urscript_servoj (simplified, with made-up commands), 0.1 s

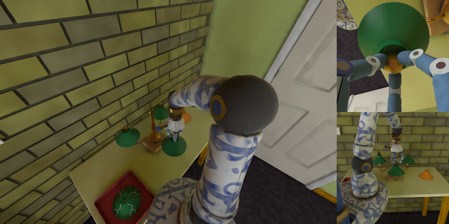R joints 31 10 31 123 -7 49 21, 410 -13 232, 0 0 -100, 96 -29 0, 18, tips 0 -17 145, 17 6 145, -12 10 145. Torso joints 525. Base. Camera 19 129 813, 69 -19 -70, -27 -96 0
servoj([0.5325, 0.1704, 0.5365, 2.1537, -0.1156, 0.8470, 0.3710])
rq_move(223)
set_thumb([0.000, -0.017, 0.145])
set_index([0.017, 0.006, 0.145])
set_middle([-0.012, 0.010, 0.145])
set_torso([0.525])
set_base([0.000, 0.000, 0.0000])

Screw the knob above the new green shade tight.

servoj([0.5123, 0.1685, 0.5180, 2.1516, -0.1103, 0.8490, 0.5001])
rq_move(225)
set_thumb([0.000, 0.009, 0.129])
set_index([-0.018, -0.008, 0.119])
set_middle([0.017, -0.012, 0.119])
set_base([0.000, 0.000, 0.0001])
